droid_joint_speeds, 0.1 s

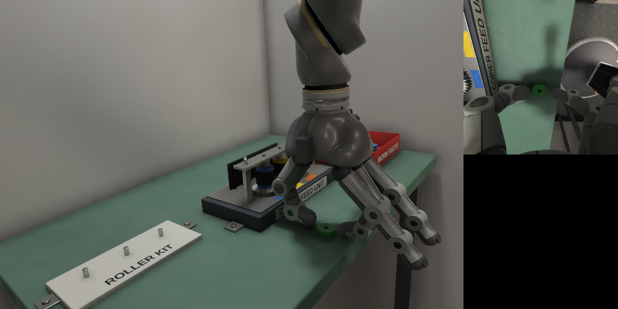R joints -39 35 -51 126 32 45 113, 479 -39 12, 0 0 -100, -98 -21 0, 37, tips 0 -32 158, 30 125 157, 0 29 160, -30 125 156. Torso joints 687. Camera 180 319 276, 79 -54 -30, -58 -81 -9

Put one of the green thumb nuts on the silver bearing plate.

[0.04, 0.05, 0.06, -0.01, 0.08, -0.04, -0.03, 0.76, 0.000, 0.000, 0.000, 0.000, 0.000, 0.000, 0.000, 0.000, 0.000, 0.000, 0.000, 0.000, 0.000]
